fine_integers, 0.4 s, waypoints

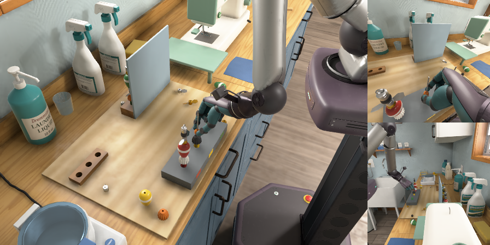R 429 171 985, 43 25 -86, 51 -86 0, 3, tips 15 33 124, 16 57 126, 6 44 67, -10 41 60, -21 41 53. Base. Camera 338 780 1608, 15 -70 -70, -98 -22 0
42893,17130,98549,-28067,-7610,-7569,309,1508,3257,12418,1581,5742,12579,623,4389,6719,-965,4102,5976,-2130,4100,5350,0,0,0

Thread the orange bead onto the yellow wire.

42846,17112,97885,-28063,-7616,-7582,0,1597,4015,12232,1685,5028,12362,614,4375,6729,-977,4121,5978,-2091,4101,5332,-13,8,0
